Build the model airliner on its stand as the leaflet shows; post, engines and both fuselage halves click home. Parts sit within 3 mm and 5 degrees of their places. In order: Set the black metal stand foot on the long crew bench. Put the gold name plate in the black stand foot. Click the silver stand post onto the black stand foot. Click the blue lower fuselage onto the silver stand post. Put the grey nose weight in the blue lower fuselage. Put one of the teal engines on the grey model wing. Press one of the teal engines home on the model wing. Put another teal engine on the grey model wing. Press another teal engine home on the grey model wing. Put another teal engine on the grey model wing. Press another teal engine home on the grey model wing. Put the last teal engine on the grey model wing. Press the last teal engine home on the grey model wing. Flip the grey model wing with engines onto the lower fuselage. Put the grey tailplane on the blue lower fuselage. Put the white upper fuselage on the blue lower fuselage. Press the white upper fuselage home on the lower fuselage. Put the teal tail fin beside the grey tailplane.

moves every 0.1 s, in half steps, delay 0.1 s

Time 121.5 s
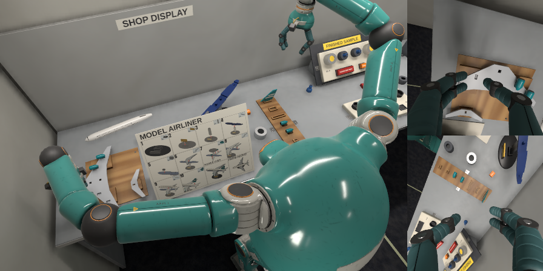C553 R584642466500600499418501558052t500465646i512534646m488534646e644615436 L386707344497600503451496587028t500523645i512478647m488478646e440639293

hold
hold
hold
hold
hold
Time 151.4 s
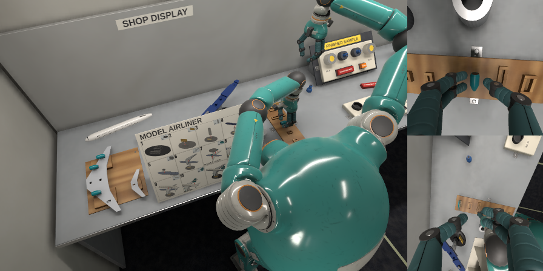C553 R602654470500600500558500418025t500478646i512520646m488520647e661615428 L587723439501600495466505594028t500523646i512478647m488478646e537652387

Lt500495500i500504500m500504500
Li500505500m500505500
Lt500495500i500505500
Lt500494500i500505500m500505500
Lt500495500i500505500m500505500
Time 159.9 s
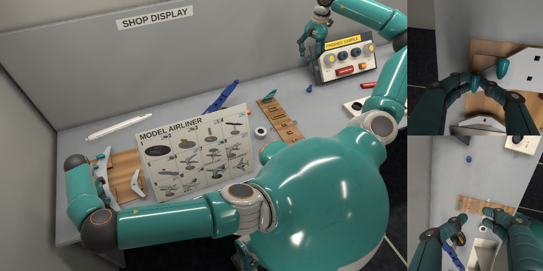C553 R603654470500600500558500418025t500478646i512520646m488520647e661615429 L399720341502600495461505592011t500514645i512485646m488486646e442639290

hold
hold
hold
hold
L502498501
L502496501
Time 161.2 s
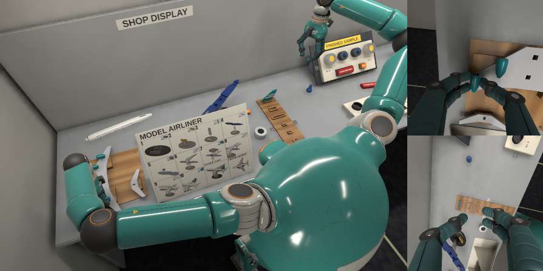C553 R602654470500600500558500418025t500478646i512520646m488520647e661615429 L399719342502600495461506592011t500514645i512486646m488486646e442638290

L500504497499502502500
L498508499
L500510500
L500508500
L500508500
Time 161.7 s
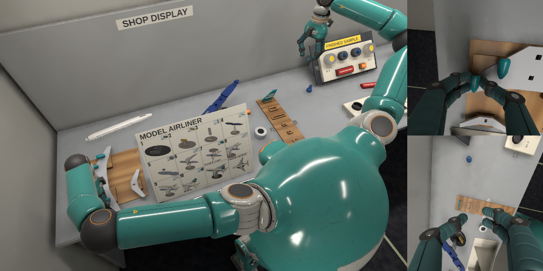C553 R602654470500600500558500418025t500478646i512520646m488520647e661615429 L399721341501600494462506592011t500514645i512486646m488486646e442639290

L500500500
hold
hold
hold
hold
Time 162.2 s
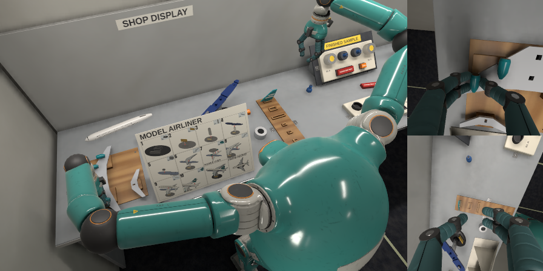C553 R602654470500600499558499418025t500478646i512520646m488520647e661615429 L399721341501600494462506592011t500515646i512486646m488486646e442639290

hold
Li500512495
L501502498t500493497i500506498m500506498
Lt500501500i500499500m500499500
Lt500502500i500498500m500498500
Lt500502500i500497500m500497500
Lt500503500i500496500m500496500
Lt500507500i500494500m500494500
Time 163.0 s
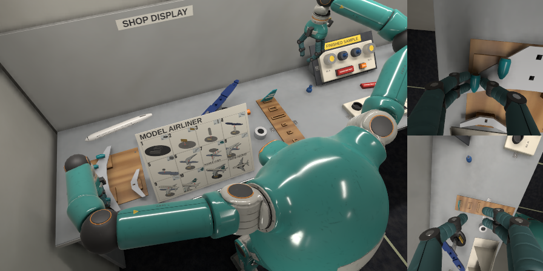C553 R602654470500600500558500418025t500478646i512520646m488520647e661615429 L399721341501600494462506592016t500517646i512483647m488484646e442639289

Lt500506500i500496500
Lt500504500
Li500499500
hold
L500488500
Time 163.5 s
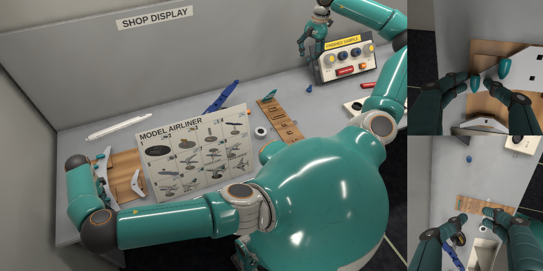C553 R602654470500600500558500418025t500478646i512520646m488520647e661615429 L399721341501600494462506592028t500523646i512478647m488478646e442639289

L500470500
L505468491503504500500
L516480477507506501500
L518492474507506501500
L513498480506504499500
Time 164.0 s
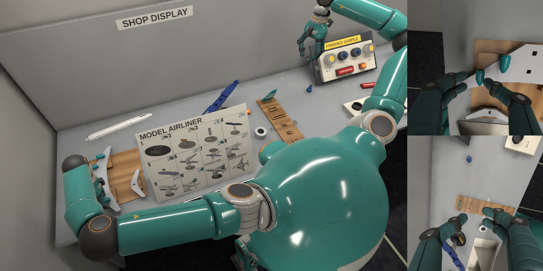C553 R602654470500600500558500418025t500478646i512520646m488520647e661615429 L401715338501600497465503594028t500523646i512478647m488478646e444636285

L509502489503504500500
hold
hold
L498500499
L498502499
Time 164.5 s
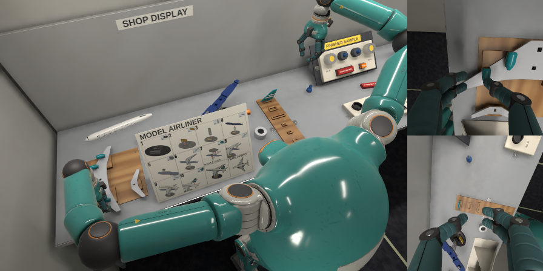C553 R602654470500600499558500418025t500478646i512520646m488520647e661615429 L403715336501600499467501594028t500523646i512478647m488478646e445634281

L500506497
L501510496
L502512497
L501516496501498498500
L502520494
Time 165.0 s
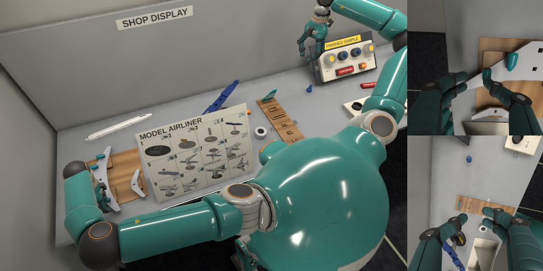C553 R603654470500600500558500418025t500478646i512520646m488520647e661615429 L403716336500600500467500594027t500523645i512478647m488478646e446634281

L503522492498500499500
L503526492
L503530490
L503532490
L504536488
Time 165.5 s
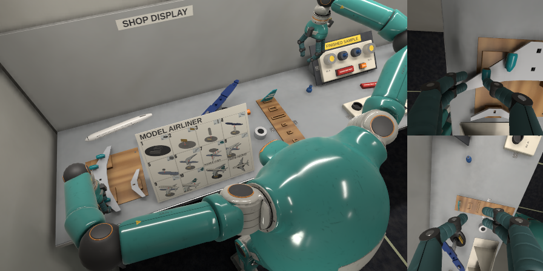C553 R603655470500600499558500418025t500478646i512520646m488520647e661615429 L403717336499600503467497594027t500523644i512478647m488478646e446633280

L504540488t500501502
R494500501 L496504499500500500500
L496502499498500499500t500502503
hold
R501494498 Lt500500501
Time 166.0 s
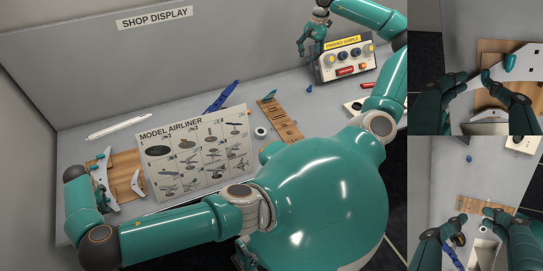C553 R602655470500600499558499418025t500478646i512520646m488520647e661616429 L402717336498600505467495594028t500524646i512478647m488478646e446633279

hold
hold
L499494502
L499484504t500499499
L498478509t500499499
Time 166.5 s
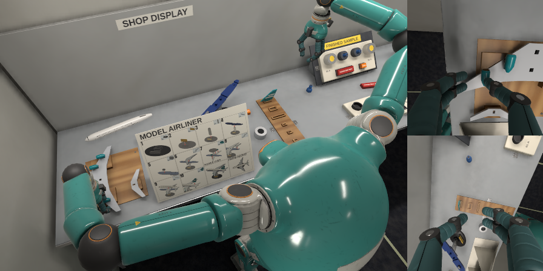C553 R602654470500600500558500418025t500478646i512520646m488520647e661615429 L402716336499600504467496594028t500524647i512478647m488478646e446633279

L498478506
L499488504
hold
hold
hold
L500488500
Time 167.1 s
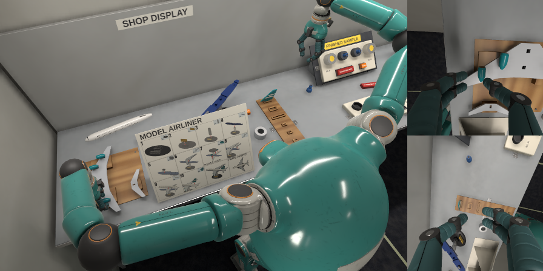C553 R602654470500600500558500418025t500478646i512520646m488520647e661615429 L402713337499600504467496594027t500523646i512478647m488478646e446632280

L500476500
L500476500
L500486500
L498494499
L498498499
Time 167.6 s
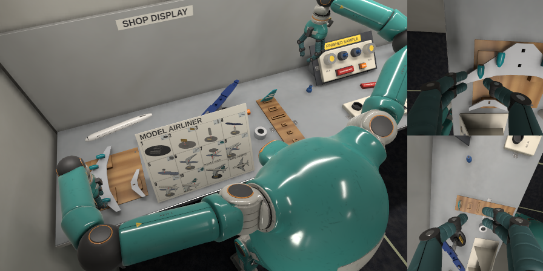C553 R602654470500600500558500418025t500478646i512520646m488520647e661615429 L402708337499600504467496594027t500523646i512478647m488478646e447631279

hold
hold
B503500495
B509499480
B518499463
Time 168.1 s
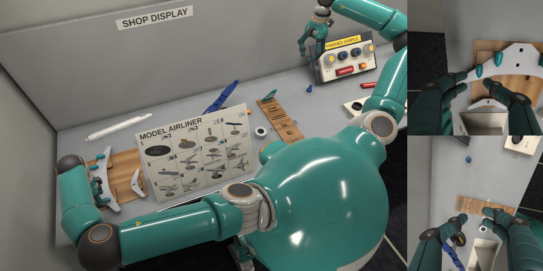C553 R604654470500600500557500418025t500478646i512520646m488520647e661615429 L401708340498600504468496595027t500523646i512478647m488478646e446631280

R498504506 B524498451
B525498451
B519499461
L502496497 B510500479
hold
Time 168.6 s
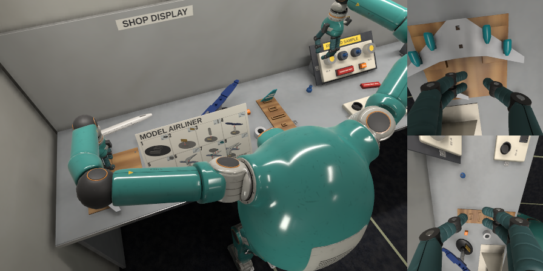C553 R621655475500600499543499410025t500478646i512520646m488520647e671615424 L400708378499600503483497598027t500523646i512478647m488478646e436631311

hold
hold
hold
hold
hold
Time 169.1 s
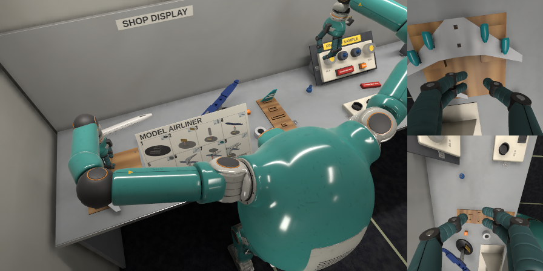C553 R621655474500600499543500410025t500478646i512520646m488520647e672615424 L401708378499600504483496598027t500523646i512478647m488478646e436631312

hold
R483498493498494504500 L494504494500508500500t500506500i500494500m500494501
R463498489497488510500 L485506490500516500500t500514500i500486500m500486501
R441496483495482513500 L480508487499524502500t500522500i500478500m500478500
R427494478495478518500 L480508487499530502500t500526500i500474500m500474500
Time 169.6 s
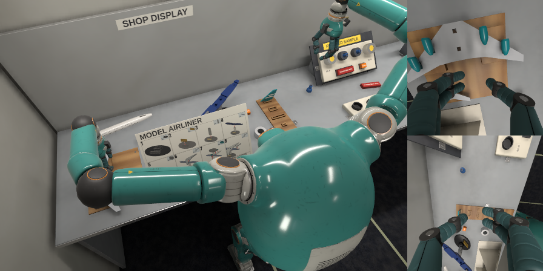C553 R616654472496600498548500413025t500478646i512520646m488520647e671615424 L399709376499600504491496600044t500531646i512470647m488470647e435632312

R416494474493474521500 L482508488497536501500t500524500i500476500m500476500
R412494472495472522500 L485506490498538499500
R410494473496472523500e475496516 L487506491500538500500m500492499
R410494473497472526500e473494515 L489506492499538502500
R411494472497472526500 L489504492499538502500
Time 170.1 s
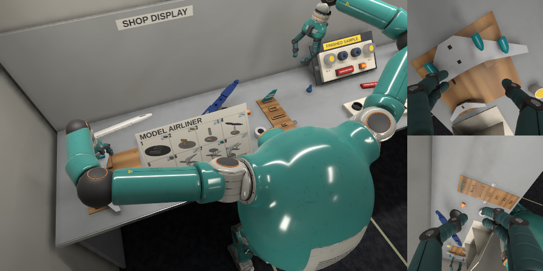C553 R592652465478597490568508427025t500478646i512520646m488520647e665615429 L394711373500600503525497597097t500558646i512444647m488444647e435632313

R411492472500472525500 L489504492500538500500m500499500
R410494473500474525500 L487506491498538499500
R410494473502474526500 L485506490497538501500
R411494474502474526500 L486506488499538502500
R412494472503476527500 L486506488500538500500
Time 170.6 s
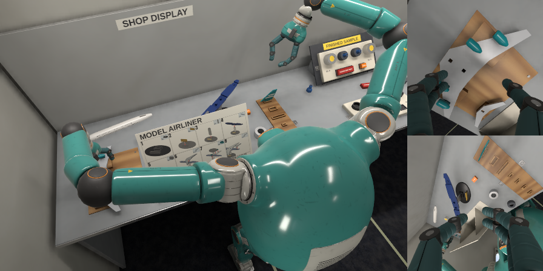C553 R567650458460590483581526447025t500478646i512520646m488520647e656615435 L391712370500600501557499582099t500559646i512443647m488442647e435633313

R411494472504476530500e464508519 L484508487498538499500
R408494472504476530500 L486508488498538499500
R410494473505478528500 L484508487500538500500
R414496473508478527500 L483508489500538500500
R422496476509480525500 L485508490500534500500
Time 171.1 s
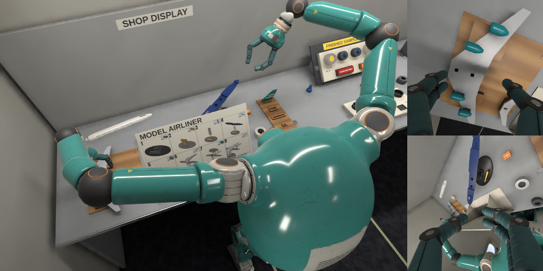C553 R542648450443578475581549467025t500478646i512520646m488520647e646619441 L387714367501600501582499557099t500559646i512443647m488442647e434634314

R431496480505484523500 L488506489500530500500
R445496484504488518500 L490506492500524500500
R458496486504492514500 L491504495500518500500
R471498491503494511500 L493504496499512502500
R482500495502496508500 L497502496497508501500
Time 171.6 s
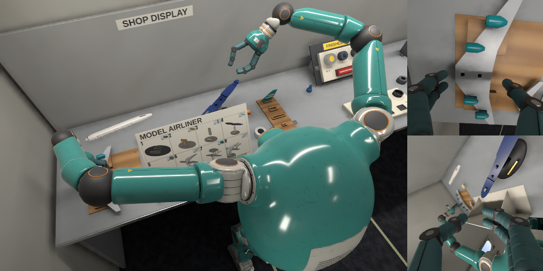C553 R526647445434569472575563480025t500478646i512520646m488520647e636623445 L384715365501600500593499536099t500559646i512443647m488442647e434636315

R492500498 L499502497498504499500
L500500500500502500500
hold
hold
hold
R500500500 L501516498
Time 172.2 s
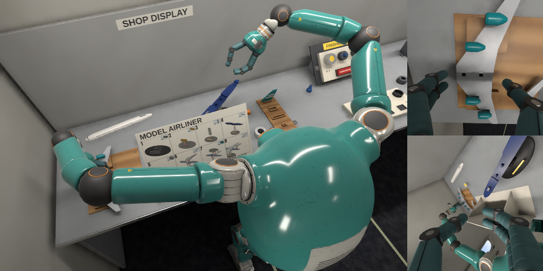C553 R524647445432568471573565481025t500478646i512520646m488520647e635624445 L384716364501600499594500533099t500559646i512443647m488442647e434636315

L500534496
L502540496
L500532500501500503500
L500524500
L500518500
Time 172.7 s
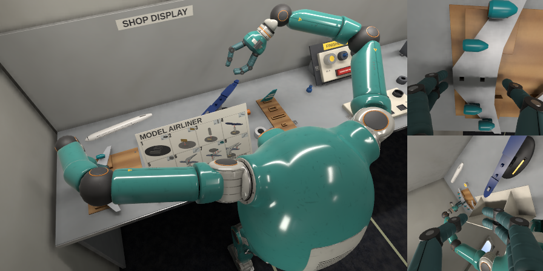C553 R524647445432568471573565481025t500478646i512521646m488520647e635624445 L384723364500600499594500533099t500559646i512443647m488442647e433638316

L500510500
hold
hold
Lt500495500i500504500m500505500
hold
Lm500505500
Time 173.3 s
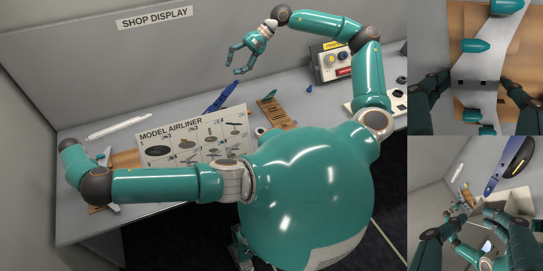C553 R524647445432568471573565481025t500478646i512520646m488520647e635624445 L384725364500600500594501533095t500557646i512445647m488444647e433639316

Li500504500m500505500
Lt500498500i500504500m500505500
Li500504500m500505500
Lt500497500i500504500m500505500
Lt500497500i500504500m500505500
Lt500496500i500504500m500505500
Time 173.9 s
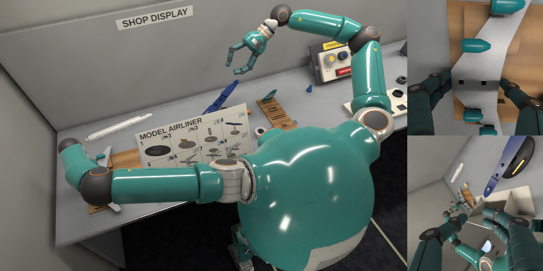C553 R524647445432568471573565481025t500478646i512520646m488520647e635624445 L384725364500600500594501533084t500553646i512451647m488452647e433639316

Lt500501500i500504500m500499500
Lt500495500m500504500
Lt500483499i500511499m500513499
Lt500471497i500519498m500521498
Lt500470496i500522498m500523498
L500490500t500468495i500524497m500525497
L500474500
L500462500
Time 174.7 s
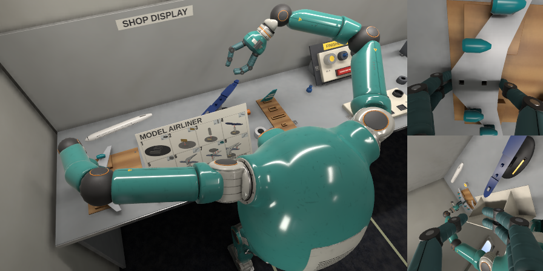C553 R524647445432568471573565481025t500478646i512520646m488520647e635624445 L384725364500600500594500533079t500550646i512454647m488454646e433639316

L500460500
L500466500
L500476500
L500486500
hold
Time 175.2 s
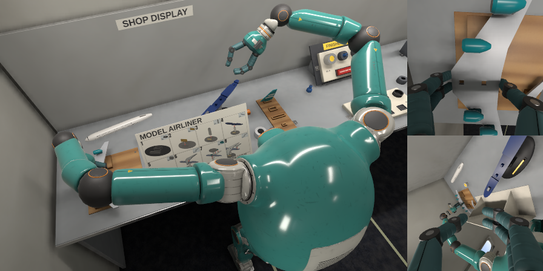C553 R524647445432568471573565481025t500478646i512520646m488520647e635624445 L384716364499600500594501533078t500550645i512454646m488454646e434635314

hold
hold
L510482510499500497500
L523462520
L535442528499502497500
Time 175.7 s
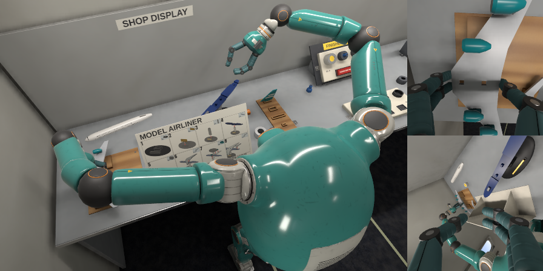C553 R524647445432568471573565481025t500478646i512521646m488520647e635624445 L384714364500600499594500533078t500550645i512454646m488454646e434635314

L543428533498502495500
L550418541499504493500
L554414543499504493500
L553412545498502492500
L553410545498504492500
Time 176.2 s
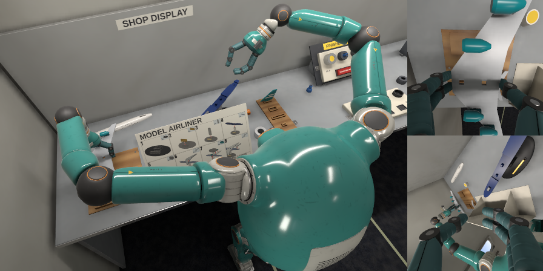C553 R524647445432568471573565481025t500478646i512520646m488520647e635624445 L396694374504600499595496531078t500550645i512454646m488454646e435631313

L551412544497504489500e498492538
Re501494498 L554412543496506486500
L557416545496508482500
L562422545496510477500
L573436547496510475500
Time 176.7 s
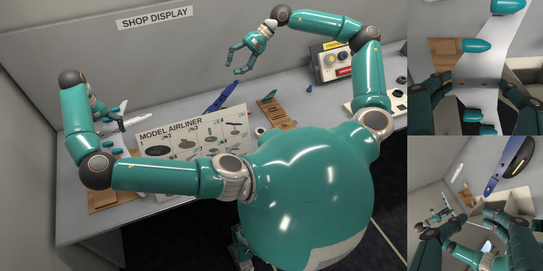C553 R524647445432568471573565481025t500478646i512520646m488520647e635623445 L411671386515599495595486527078t500550645i512454646m488454646e434630324

L584452546496510475500e505484549
L593468547497512473500e508478543
L599476545498512474500e507488538
L599486543497510476500e505496537
L599488543497508476500
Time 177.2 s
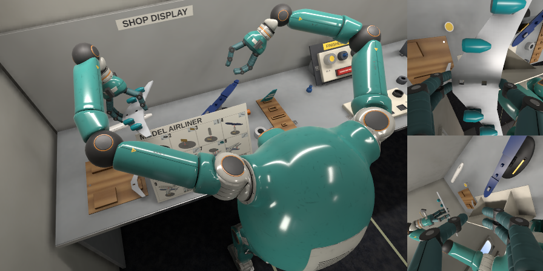C553 R524647445432568471573565481025t500478646i512520646m488520647e635623445 L435659398537592489592465518078t500550645i512454646m488454646e435627337

L599490543499508477500
L601492544499508477500
L601496544499508477500
L600500546501506478500
L601504549500506479500e512508545
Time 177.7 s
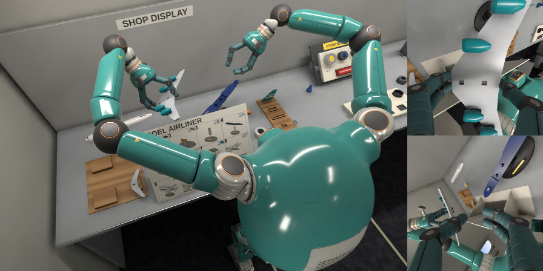C553 R524647445432568471573565481025t500478646i512520646m488520647e635623445 L462656410554582484584447511078t500550645i512454646m488454646e437628348

L601506549502506480500e514506549
L599508548501504482500
L596508546500504484500
L589508542502504488500
L580506537503502490500
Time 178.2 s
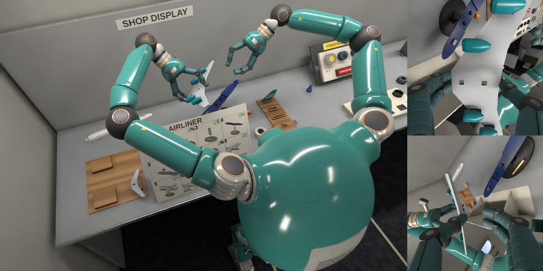C553 R524647445432568471573565481025t500478646i512520646m488520647e635623445 L490658423566572481574434507078t500549645i512454646m488454646e441631362

L563504530501500494500
L548504524500500496500e516500529
L533502516500500496500
L520502509
L509498505501500498500
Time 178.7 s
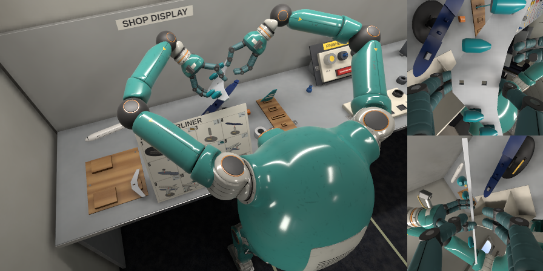C553 R524647445432568471573565481025t500478646i512521646m488520647e635623445 L506659430570568480571429506078t500549645i512454646m488454646e446632371

L504500502
L500500500
hold
hold
R486508497501498498500
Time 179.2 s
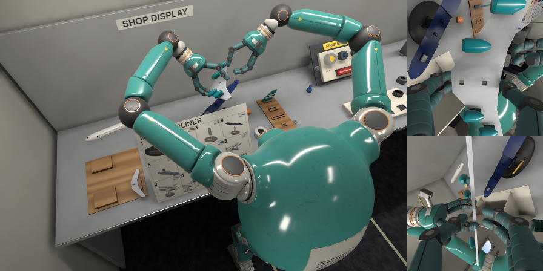C553 R524647445432568471573565481025t500478646i512521646m488520647e635623445 L507659431571568480570429506078t500549645i512454646m488454646e446633372

R473518495
R471524491501498498500
R474526490
R476524489
R478522490
